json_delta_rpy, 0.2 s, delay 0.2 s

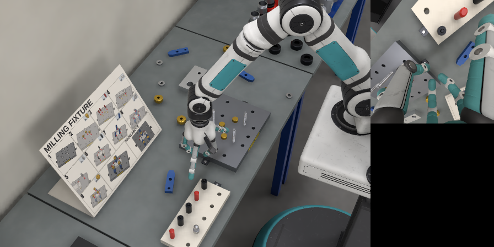R 493 177 105, 0 -1 -100, 99 -12 0, 27, tips 0 -21 147, 113 -36 129, 12 17 147, -13 17 146, -111 -36 131. Base. Camera 43 1153 1497, 30 -58 -76, -90 -43 -2

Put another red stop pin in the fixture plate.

{"arm": {"position": {"x": -15.9, "y": 41.5, "z": -1.7}, "rotation": {"roll": 0.0, "pitch": 0.1, "yaw": 0.2}}}
